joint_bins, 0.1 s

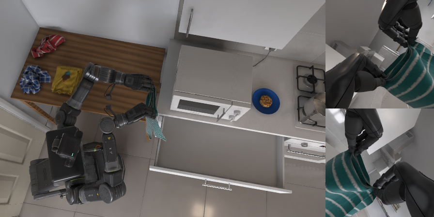R joints 146 11 -79 79 55 -80 44, 540 28 1363, 76 -14 -64, 64 35 69, 0, tips 16 41 124, 23 53 127, 3 46 124, -13 47 122, -28 49 109. L joints 128 37 -57 84 73 -65 7, 564 149 1365, 76 -15 -64, -47 55 -69, 0, tips 15 -44 125, 22 -54 127, 3 -50 126, -13 -47 122, -27 -49 109. Torso joints 178. Base. Camera 440 -321 2441, 14 31 -94, 96 -27 5

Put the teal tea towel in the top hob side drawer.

128 129 128 129 128 128 128 0 128 128 128 128 128 128 128 128 128 128 128 128 128 128 128 128 128 128 128 128 128 129 0 128 128 128 128 128 128 128 128 128 128 128 128 128 128 128 128 144 125 120
